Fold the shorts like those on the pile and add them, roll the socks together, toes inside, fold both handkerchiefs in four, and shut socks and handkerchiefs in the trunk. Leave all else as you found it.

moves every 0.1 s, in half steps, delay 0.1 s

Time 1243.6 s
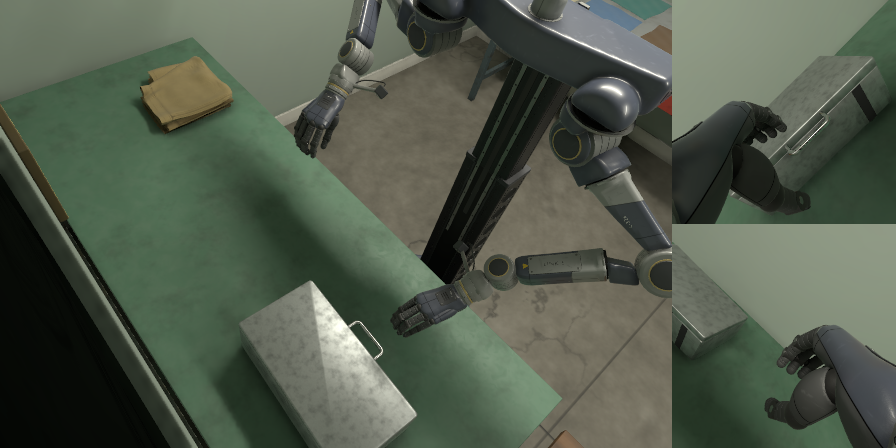C553 R509713470487597478444475421039t515520624i521574625m504574626r487574622l473577609e536647577 L569756377468594489589534532080t515501624i521406626m504405625r487406622l473406607e676681372

B439500499
B440500499
B444500500
B452500500
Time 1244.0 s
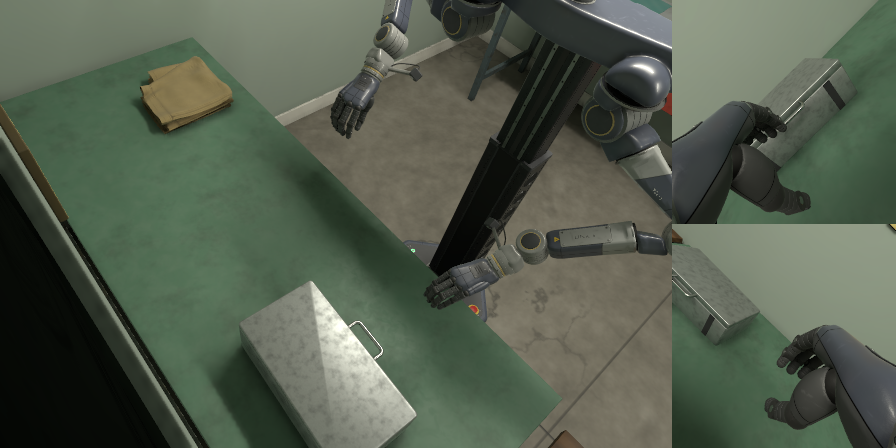C553 R530712488487597478444474421039t515520624i521574625m504574626r487574622l473577609e555647593 L591756395467594488588535531080t515501624i521406626m504405625r487406622l473406607e696682389

B462500500
B474500500
B487500500
hold
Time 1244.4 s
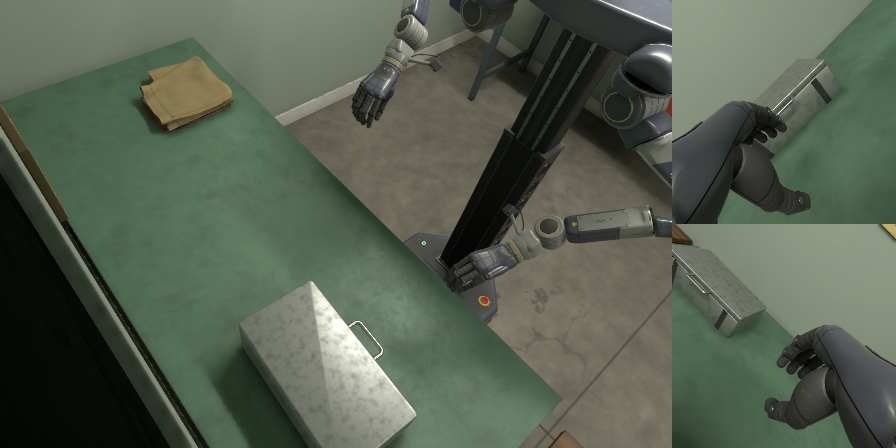C553 R543712498486596477444474421039t515520624i521574625m504574626r487574622l473577609e568647604 L603756405467594488588535531080t515501624i521406626m504405625r487406622l473406607e709682400

hold
hold
hold
hold
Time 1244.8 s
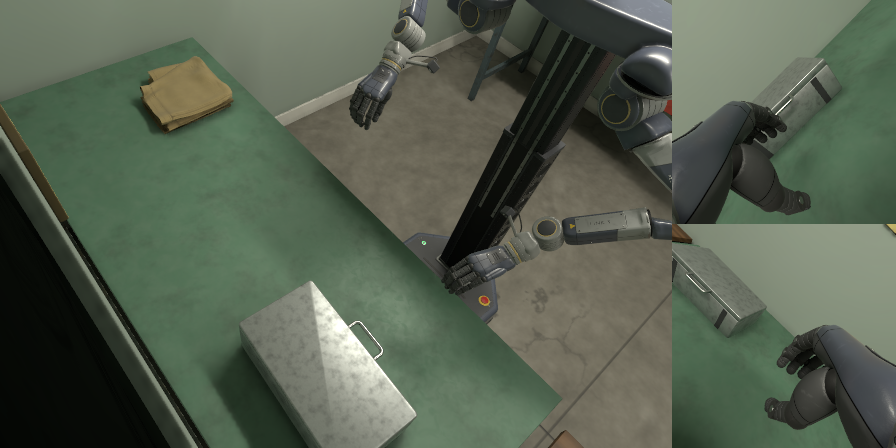C553 R540713496487597478444475421039t515520624i521574625m504574626r487574622l473577609e569647604 L601757403468594489589534532080t515501624i521406626m504405625r487406622l473406607e709682400

hold
hold
hold
hold
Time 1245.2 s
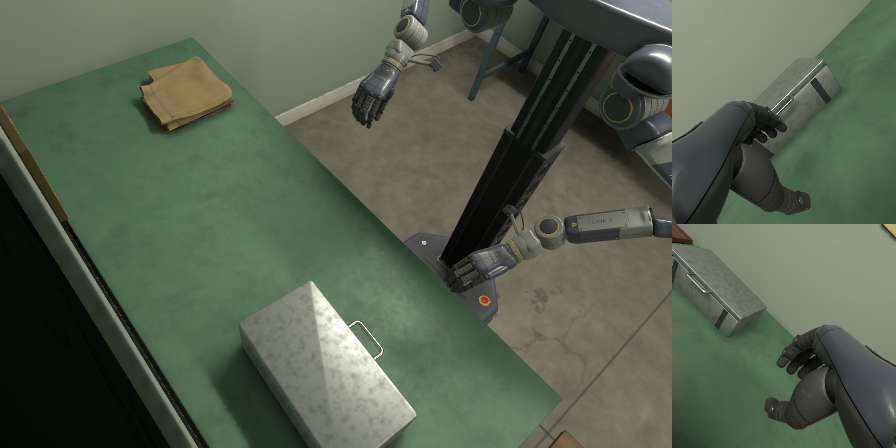C553 R542712497487597478444474421039t515520624i521574625m504574626r487574622l473577609e569647605 L602756404467594488588535531080t515501624i521406626m504405625r487406622l473406607e710682400

R500500500
hold
hold
hold
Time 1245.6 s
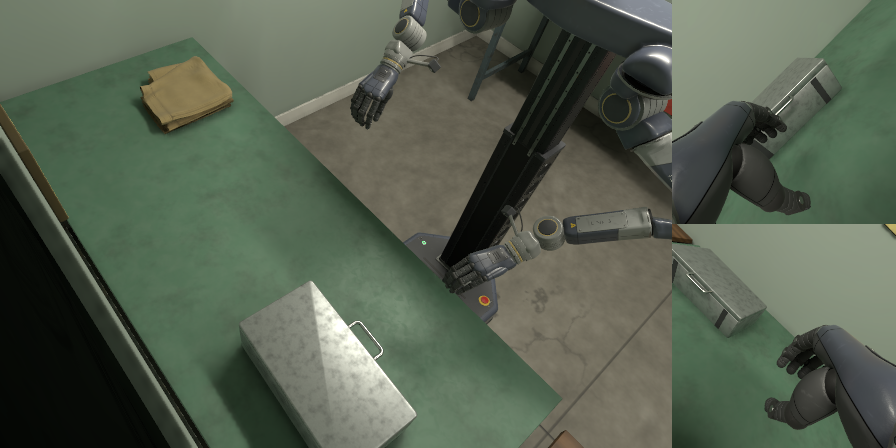C553 R541712497487597478444474421039t515520624i521574625m504574626r487574622l473577609e569647605 L602756404468594488588534531080t515501624i521406626m504405625r487406622l473406607e710682400

hold
hold
hold
hold
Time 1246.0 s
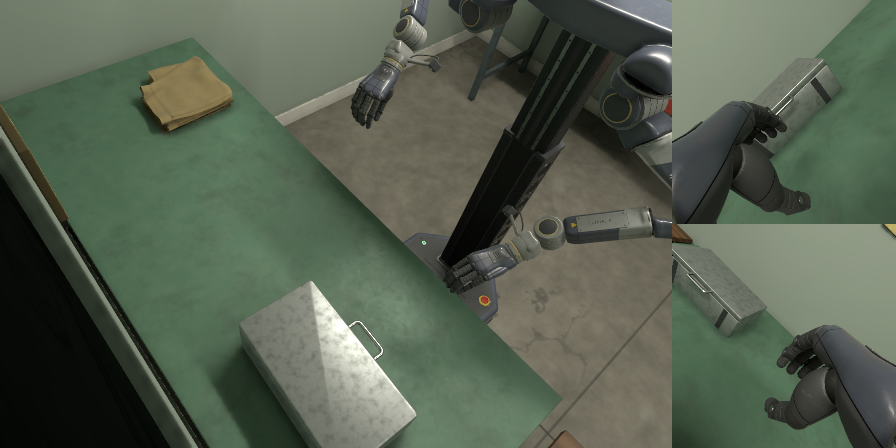C553 R541712497487597478444474421039t515520624i521574625m504574626r487574622l473577609e569647605 L602756404468594488588534531080t515501624i521406626m504405625r487406622l473406607e710682400

hold
hold
hold
hold
hold
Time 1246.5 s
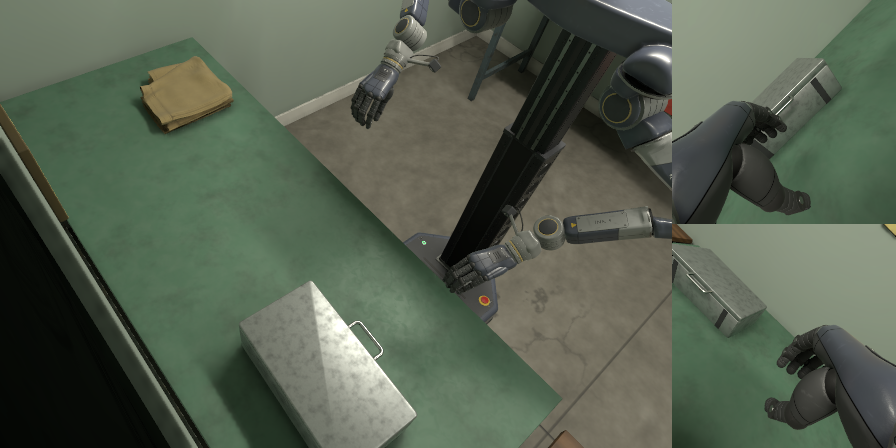C553 R541712497487597478444474421039t515520624i521574625m504574626r487574622l473577609e569647605 L602756404468594488588534531080t515501624i521406626m504405625r487406622l473406607e710682400

done
